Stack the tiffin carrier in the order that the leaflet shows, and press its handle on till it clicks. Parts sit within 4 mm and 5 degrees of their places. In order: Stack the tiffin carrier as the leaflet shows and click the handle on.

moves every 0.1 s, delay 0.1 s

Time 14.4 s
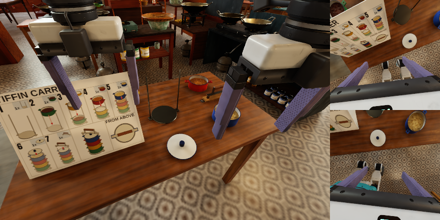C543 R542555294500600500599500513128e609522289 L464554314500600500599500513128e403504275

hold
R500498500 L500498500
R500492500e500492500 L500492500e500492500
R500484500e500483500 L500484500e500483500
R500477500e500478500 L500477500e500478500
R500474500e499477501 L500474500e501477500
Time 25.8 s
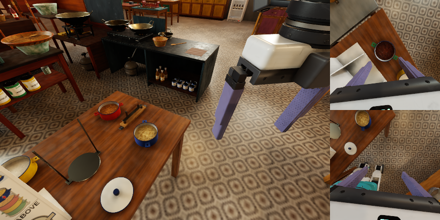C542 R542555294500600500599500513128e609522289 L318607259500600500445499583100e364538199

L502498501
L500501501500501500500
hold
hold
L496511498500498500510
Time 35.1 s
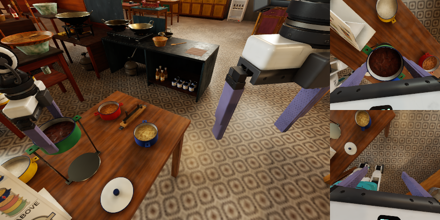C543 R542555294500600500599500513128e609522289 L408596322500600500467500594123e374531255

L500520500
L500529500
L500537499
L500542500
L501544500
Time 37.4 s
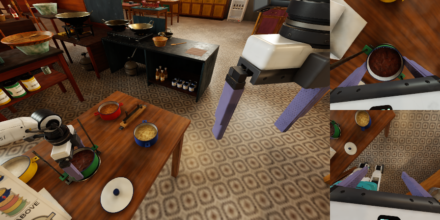C543 R542555294500600500599500513128e609522289 L408645322500600500467500595128e378549259

L500477500
L500465500
L500457500
L500451500
L500449500
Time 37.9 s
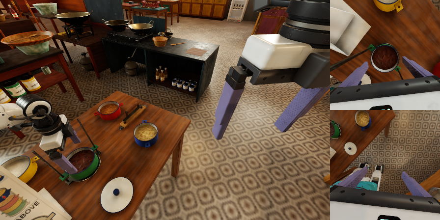C543 R542555294500600500599500513128e609522289 L408627322500600500467500595128e375543257

L500447500
L500447500
L500447500
L498448500e500479498
L490451498500501500500e499480496
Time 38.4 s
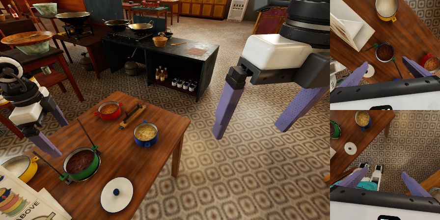C543 R542555294500600500599500513128e609522289 L408598322500600500467500595128e374533255

L478457496e497484492
L464470495499502500500
L454484494
L448495493500501500500
L447503492500501500500
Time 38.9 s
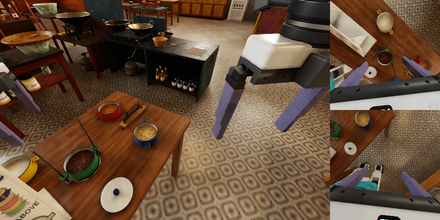C543 R542555294500600500599500513128e609522289 L390581320501600500470500595128e371526249

L448509492500501501500
L450512492500501501500
L452518493500501501500
L455524494500502501500
L460529494
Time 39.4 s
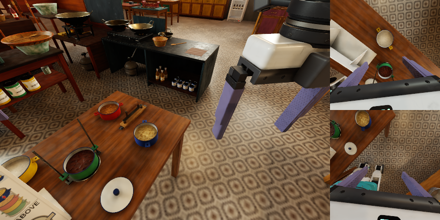C542 R542555294500600500599500513128e609522289 L362588315501600500472500596128e367530241

L466534495500501501500
L472539496500501501500
L478542497
L484543498501501500500e500509502
L489543499
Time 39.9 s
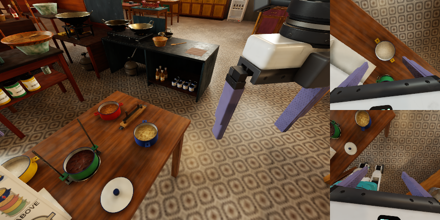C543 R542555294500600500599500513128e609522289 L346609313501600500474501597128e367536241

L492543499500501501500
L495542499500501501500
L498532500
L499520500
L500512500
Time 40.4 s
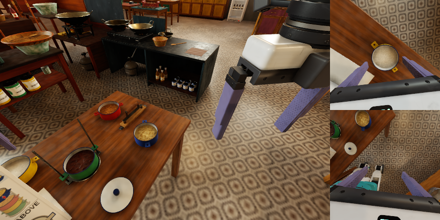C543 R542555294500600500599500513128e609522289 L343630312500600500476500597128e369543244

L500508500
L500505500
L500502500
hold
L500500500
L500500500500501500500
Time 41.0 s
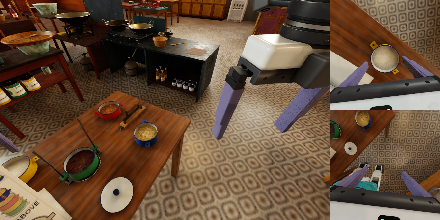C543 R542555294500600500599500513128e609522289 L343633312500600500476500597128e369544245

hold
hold
L500508500
L500517500
L500521501
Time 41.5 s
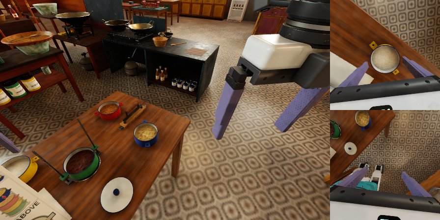C542 R542555294500600500599500513128e609522289 L343634312500600500477500597128e369545245

L500522501
L500520500
L500517500
L500509500
L500503500
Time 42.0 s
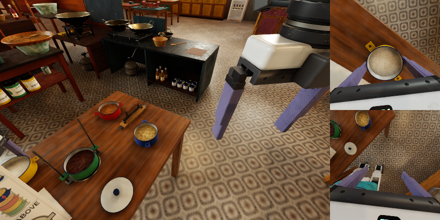C542 R542555294500600500599500513128e609522289 L343646313500600500477500597128e372550249

hold
L500500500500501500472
hold
hold
hold
hold
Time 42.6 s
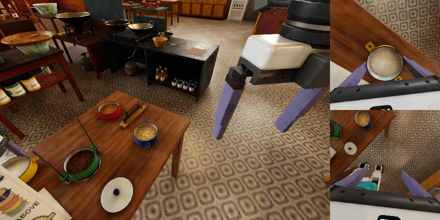C543 R542555294500600500599500513128e609522289 L343646313500600500478500598128e372551249

hold
hold
hold
L500489500
L501477501500499500500
L507466507500497500500
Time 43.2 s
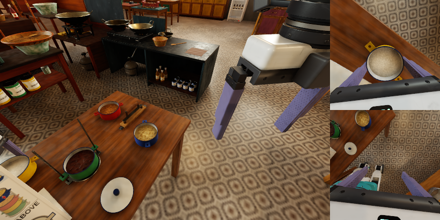C543 R542555294500600500599500513128e609522289 L343643312500600500478500597124e372550248

L515459513500496500500
L521457518500496500500
L525458521500495500500
L529459522500495500500
L531460520500495500500
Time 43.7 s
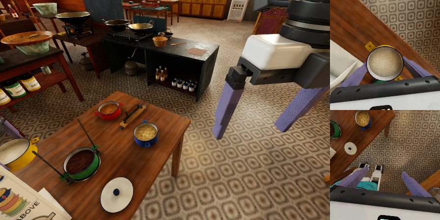C543 R542555294500600500599500513128e609522289 L352624320500600500470500596124e371542249

L534460516500495500500e503483509
L536461512500496499500e504482506
L538462507500496499500
L539464502500495500500
L541465499500496500500
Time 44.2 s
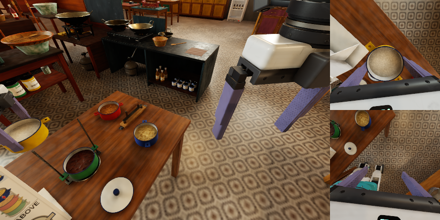C543 R542555294500600500599500513128e609522289 L371602328500600500462500592124e372533253

L542466496500496499500
L543467493500496499500
L544469492500496500500
L543474491500496500500
L540480492500496499500
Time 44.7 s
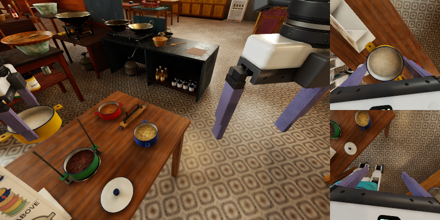C543 R542555294500600500599500513128e609522289 L394584325499600500454499589124e374527254

L528492494500497499500
L516503497499497499500
L508507499
L505505499500499500500
hold
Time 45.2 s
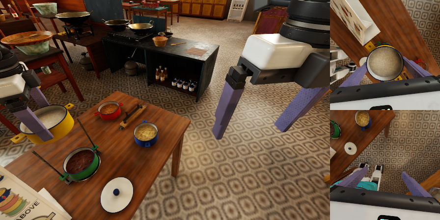C543 R542555294500600500599500513128e609522289 L408582323500600500449500586124e375525256

L501500499
hold
hold
hold
L501508500e499499498
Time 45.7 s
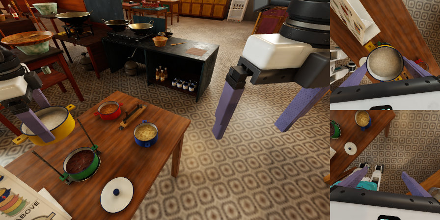C543 R542555294500600500599500513128e609522289 L408582322500600500448500586124e375526256

L501517500500501499500
L500520499
L500520499
L500518500
L500515500
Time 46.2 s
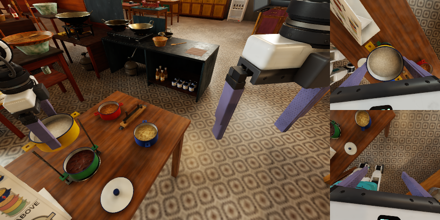C543 R542555294500600500599500513128e609522289 L408592322500600500449500586124e374528255

L500513499
L500513499
L500518500
L500525500
L500534500
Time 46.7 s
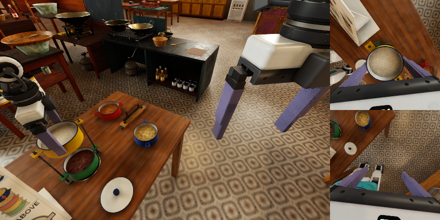C543 R542555294500600500599500513128e609522289 L408602322501600500449500586124e374532255

L500540500
L500543500
L501542500
L501534500e503510504
L500524500e503506504
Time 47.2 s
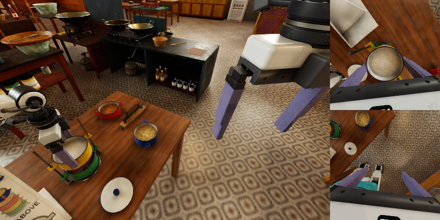C543 R542555294500600500599500513128e609522289 L408623322501600500449501586124e375540256

L500515500
L500509499
L500503500
L500500500
hold
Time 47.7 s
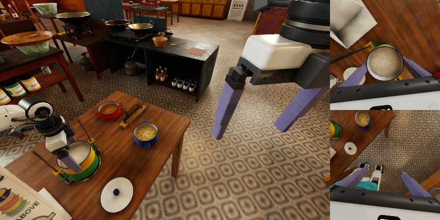C543 R542555294500600500599500513128e609522289 L408632322500600500449500586124e376543258

hold
L500500499500500500510
hold
hold
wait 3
L500491500
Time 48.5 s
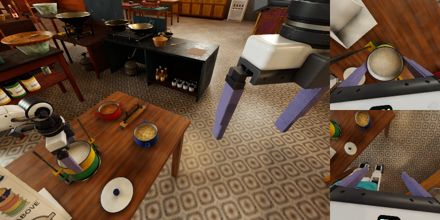C542 R542555294500600500599500513128e609522289 L408632322500600500449500586128e376543258

L500480500
L500469500
L500463500
L500457501
L500453500
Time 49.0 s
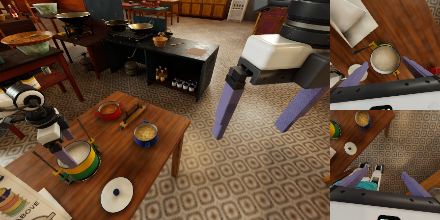C543 R542555294500600500599500513128e609522289 L408620322500600501449500586128e374539256

L500452500
L500452500
L500452500e502481501
L500455500e503479501
L500465500e503486502
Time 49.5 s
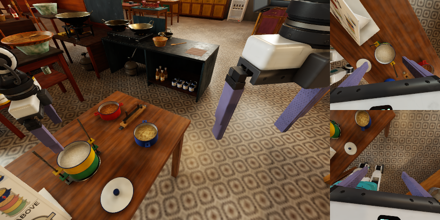C543 R542555294500600500599500513128e609522289 L408596322500600501449500586128e374529255

L500476500e503492503
L500488500
L500496500
hold
hold
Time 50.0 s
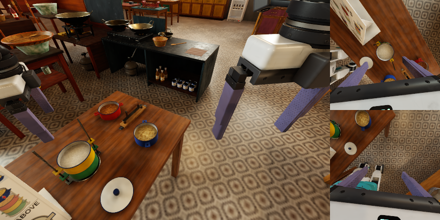C543 R542555294500600500599500513128e609522289 L408581322500600500449500586128e375525255

hold
B501500505
B504500514
B506500525
L499501500 B508500534
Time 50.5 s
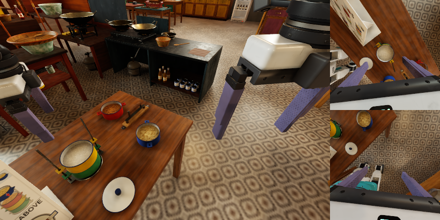C542 R542555294500600500599500513128e610522287 L408581322500600500449500586128e375525256

R499500500 B511501543
R499500500 B513501551
L499501500 B515501559
B516501565
B517501570
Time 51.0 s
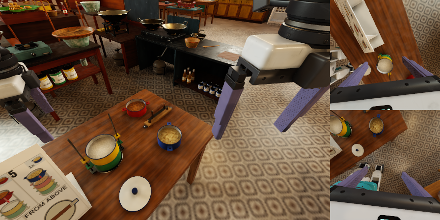C543 R542555294500600500599500513128e611522285 L408581322500600500449500586128e376525257

L499500500 B518501573
B519501576
B519501578
R499500500 B519501579
B519502577
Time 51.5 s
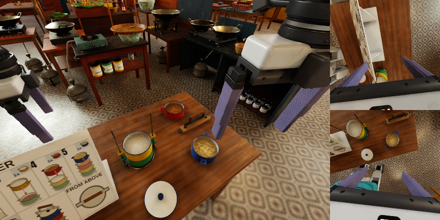C543 R542555294500600500599500513128e611522284 L408581322500600500449500586128e376525258

B518502574
B517501570
B516501565
B515501559
B513500552
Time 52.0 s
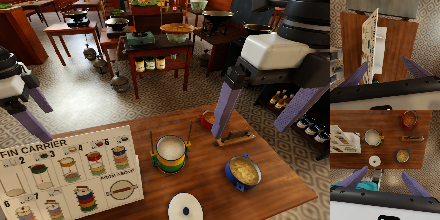C543 R542555294500600500599500513128e610522286 L408581322500600500449500586128e376525257

B511500544
L501499500 B509500536
R501500500 B506500526
R501500500 L501500500 B504500516
R502500499 L502500500
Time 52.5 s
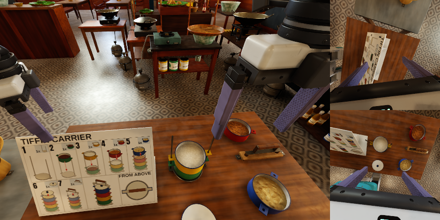C543 R542555294500600500599500513128e609522289 L408581322500600500449500586128e375525255

hold
hold
hold
hold
hold
hold
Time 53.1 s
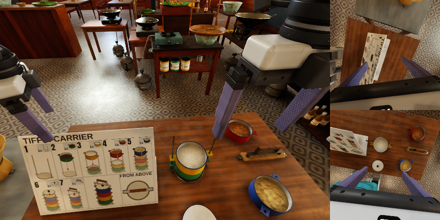C543 R542555294500600500599500513128e609522289 L408581322500600500449500586128e375525255

R507508509500505500500e509500492
R514516519500510500500e518498483
R521522528500514500500e521498479
R525527533500517500500e520503480
R526529535501518500500
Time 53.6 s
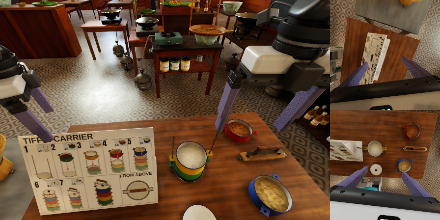C542 R549563303500600499600500496128e615521283 L408581322500600500449500586128e375525255

R527529536501519500500
R527529536501519500500
R527530535501518500500
R526530535501518500500
R526529536501519500500
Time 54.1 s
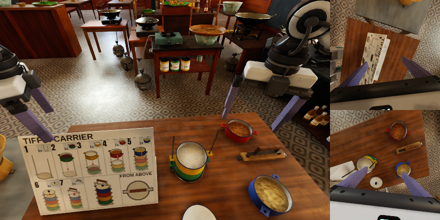C542 R564580323499600499592500462128e621528277 L408582322500600500449500586128e375525255

R526529536501519499500
R526529536501519499500
R525529535501518500500
R525530534501518500500
R524530534501518500500
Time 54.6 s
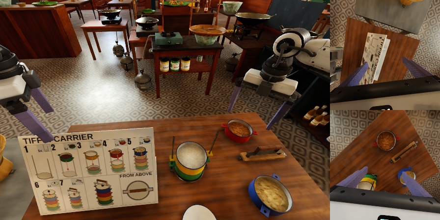C543 R579596342500600499573500432128e620534279 L408582322500600500449500586128e375525255

R523530533501518500500
R521530531501518499500
R520531529501517499500
R518532527501517500500
R516533524501517500500
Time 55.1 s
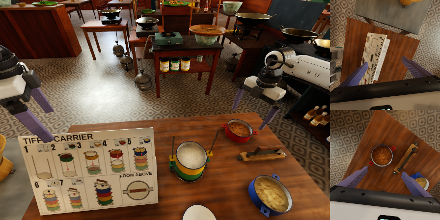C543 R592613359500600499546499411128e613539287 L408582322500600500449500586128e375525255

R513534521501516500500
R510534517501515500500
R505528511501511500500
R501520505501506499500
R499513502
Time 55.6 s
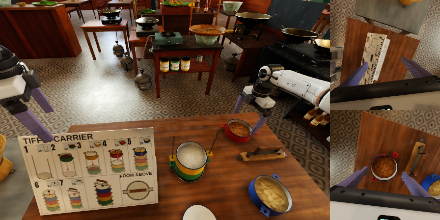C543 R598629367500600499523499403128e602547294 L408582322500600500449500586128e375525255

R499508501501501500500
R499505500
hold
R500501501
R500501501500501500500
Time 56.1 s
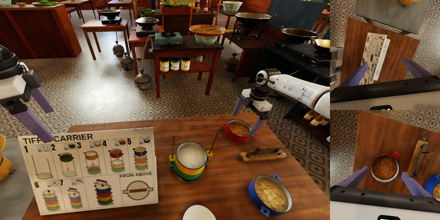C543 R598633368500600500520500402128e601549295 L408582322500600500449500586128e375525255

hold
hold
R499508500
R499516501
R499521501
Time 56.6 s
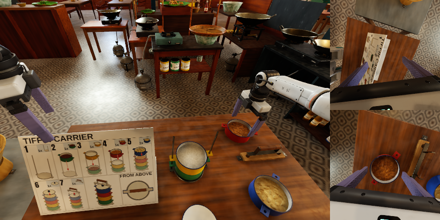C542 R598635368500600500519500402128e601550295 L408582322500600500449500586128e375525255

R500522500
R500520500
R500516500
R500509500
hold
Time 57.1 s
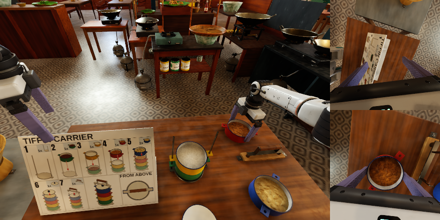C543 R597646368500600500519500402128e595556297 L408582322500600500449500586128e375525255

R500500500
R500500500500500500472
hold
hold
hold
hold
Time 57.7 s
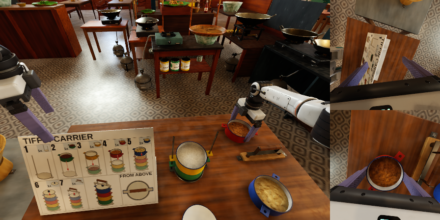C543 R598646368500600500519500402123e595556297 L408582322500600500449500586128e375525255

hold
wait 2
R499489500
R499477500
R500463501500499500500
R499454500500497500500
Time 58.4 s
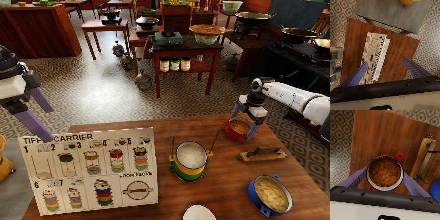C543 R597640368500600500520500402123e598554296 L408582322500600500449500586128e375525255

R497448498500496500500
R495446496500495500500
R492446494500494500500
R489447493500494501500
R484449490500494501500
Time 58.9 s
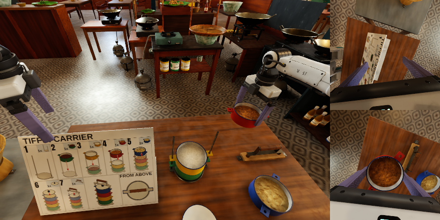C543 R594612366501600500529500404123e606541292 L408582322500600500449500586128e375525255

R480451487500494500500
R476455485500494500500e504480497
R471459482499494501500
R466465478499494500500
R462471475500494500500
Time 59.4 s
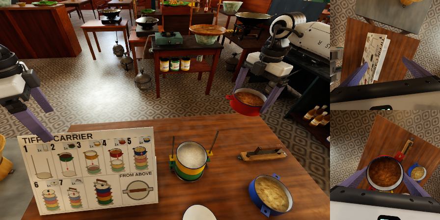C543 R583588359500600500539500408123e610530289 L408581322500600500449500586128e375525255

R458478473500494501500
R456484472499495501500
R455489472499495500500
R455493472499495500500
R456496472500495501500
